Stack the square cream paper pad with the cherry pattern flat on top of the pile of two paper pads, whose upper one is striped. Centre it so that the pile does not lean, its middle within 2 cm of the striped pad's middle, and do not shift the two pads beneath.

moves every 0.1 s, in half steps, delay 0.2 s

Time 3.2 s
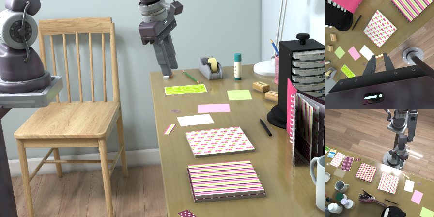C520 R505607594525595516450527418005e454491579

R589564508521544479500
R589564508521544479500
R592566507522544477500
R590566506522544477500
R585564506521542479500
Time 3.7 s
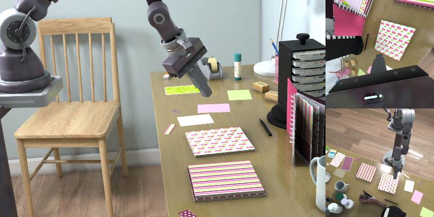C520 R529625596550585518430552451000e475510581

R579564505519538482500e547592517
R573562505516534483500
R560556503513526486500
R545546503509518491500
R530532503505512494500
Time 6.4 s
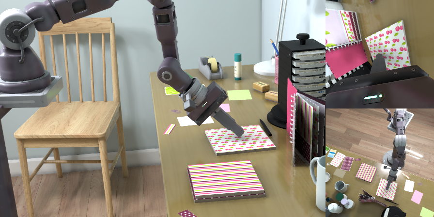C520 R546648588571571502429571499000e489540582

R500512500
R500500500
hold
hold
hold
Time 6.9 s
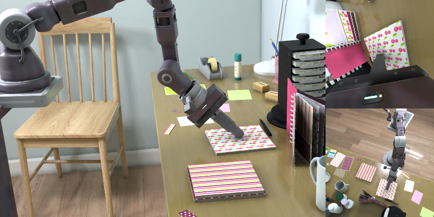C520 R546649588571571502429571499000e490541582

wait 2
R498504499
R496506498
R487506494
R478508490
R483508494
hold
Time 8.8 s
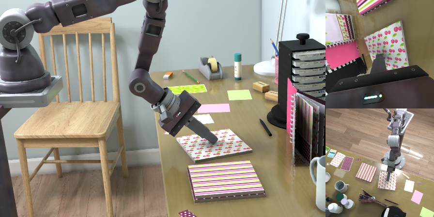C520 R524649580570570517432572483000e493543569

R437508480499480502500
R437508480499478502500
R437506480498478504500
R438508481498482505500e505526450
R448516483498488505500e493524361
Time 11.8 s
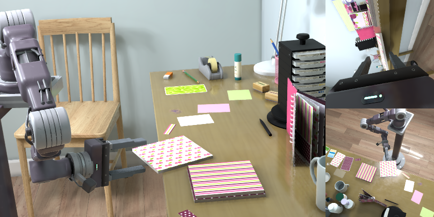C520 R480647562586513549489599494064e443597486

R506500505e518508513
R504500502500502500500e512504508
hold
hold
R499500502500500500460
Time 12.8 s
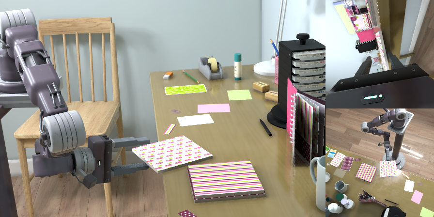C520 R482647563588513545488599494037e448599490

hold
hold
hold
hold
hold
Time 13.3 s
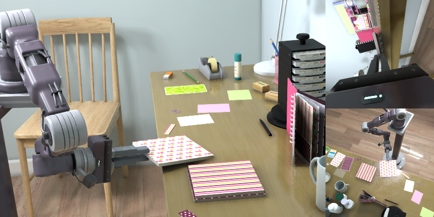C520 R482647563588513545488599494008e448599490

hold
R501490498e510494502
R504478495e521486503
R510466487501504498500e525476503
R519460473501508498500e520468496
R532466453501514498500e508462486
R544476437501520498500e499460482
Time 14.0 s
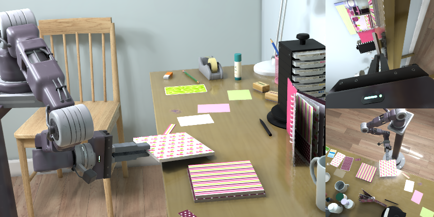C520 R483642561589514543487599494008e453593490

R555490424501524498500e499464484
R560498417501526498500e499470488
R562502416499528497500e500476491
R561504420498530499500e502484496
R552510434500526500500
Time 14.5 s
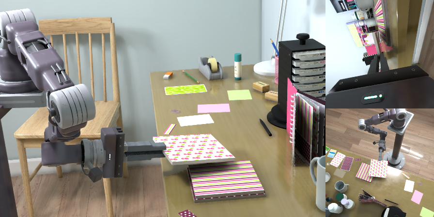C520 R497638542596513524487599497008e453583486

R542514447501520498500
R527514466501512498500
R513510482500506500500
R506506492
hold
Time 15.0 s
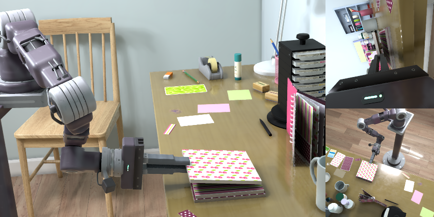C520 R508641528599513507487599499008e454582486

R500500500
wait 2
R499504502
R497508501
R497506501
R500504500501502498540
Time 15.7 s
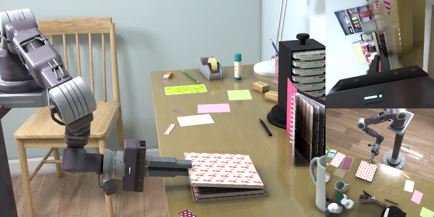C520 R508642528599514506486599499008e453583486

R500502500501502498540
R500502500500500500540
R500500500500498500540
R500500500500500500540
R500500500500500500520
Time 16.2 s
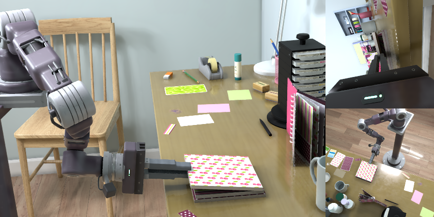C520 R508643528599513506487599499027e453584486

hold
hold
hold
hold
R492500499
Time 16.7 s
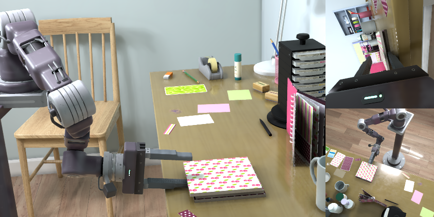C520 R508643528599513506487599499057e453584486

R483498499
R471494500500498500500e504496502
R462486500499494502500e516482503
R460468501498486505500e511454494
R459452503499480508540e503426484
R462444502498476510540
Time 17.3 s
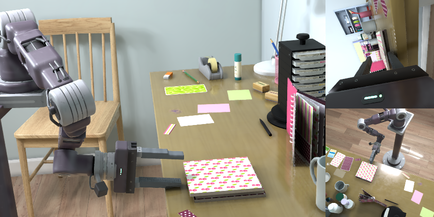C520 R501641528598515510485599498057e454579486

R465444504499476508540
R474456504499482506540
R481470502500488504540
R491486500
R497494501500496500500
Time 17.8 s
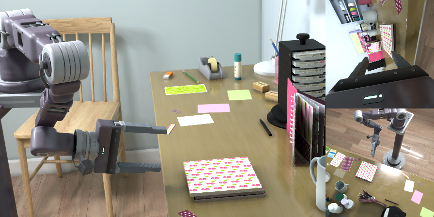C520 R492627528593523527478597494098e453559483

hold
hold
hold
hold
hold
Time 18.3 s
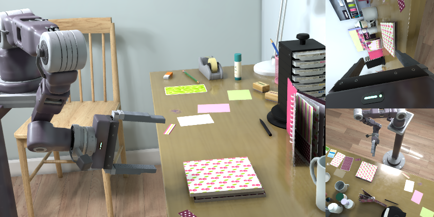C520 R491626529593524529477597493110e453558482

hold
hold
hold
hold
hold
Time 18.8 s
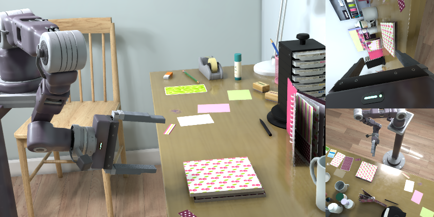C520 R491626529593524529477597493110e453558482

hold
hold
hold
hold
hold
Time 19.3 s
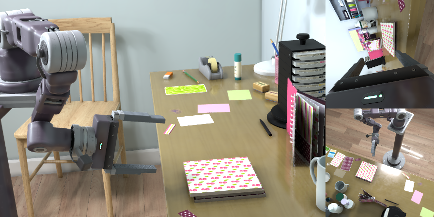C520 R491626529593524529477597493110e453558482

done
